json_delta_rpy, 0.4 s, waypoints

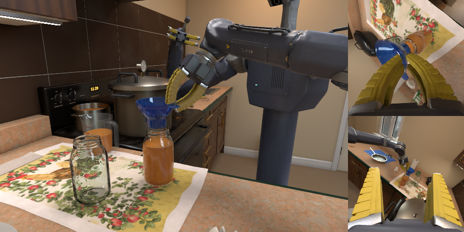R 355 -293 462, 42 90 -7, 88 -39 29, 110. L 624 81 233, 57 -16 -81, -78 21 -59, 1. Camera 926 625 374, -48 -84 -26, -87 49 0

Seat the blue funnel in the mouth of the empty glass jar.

{"right": {"position": {"x": 0.1, "y": -0.1, "z": -0.1}}, "left": {"position": {"x": 72.6, "y": -7.4, "z": 22.0}, "rotation": {"roll": -0.7, "pitch": -3.2, "yaw": 1.0}, "grip": 0.00}}
